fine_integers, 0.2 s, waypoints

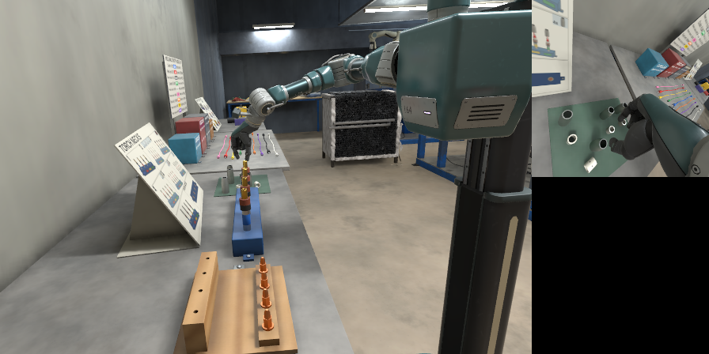R 478 -503 915, 0 0 -100, 66 -75 0, 20, tips 15 22 124, 15 72 126, 7 44 74, -10 40 66, -22 39 60. Base. Camera 471 667 1180, -6 -96 -29, -100 8 -5
47822,-50277,91465,-29346,-11098,-24,2037,1455,2230,12420,1532,7177,12556,664,4356,7424,-1012,4030,6577,-2163,3913,5969,0,0,0

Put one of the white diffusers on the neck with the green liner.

48023,-53886,89517,-28688,-13006,-253,2034,1465,2214,12421,1525,7104,12550,662,4363,7441,-1016,4021,6577,-2107,3926,5921,9,-4,1
